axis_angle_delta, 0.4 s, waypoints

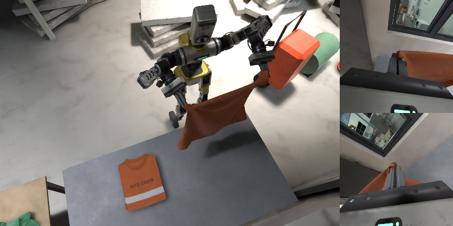R 558 -316 1524, 92 19 -35, -5 -82 -57, 4. L 557 121 1523, 93 -13 -34, -14 -99 0, 3. Base. Camera 1018 -526 2430, -44 13 -89, 35 94 -4

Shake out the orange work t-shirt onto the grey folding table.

right position: -0.1 -0.1 0.0; rotation: 0.62 -0.15 -0.77 0.3; gripper: 0.0
left position: 0.0 0.1 0.0; rotation: 0.13 0.10 0.99 0.2; gripper: 0.0
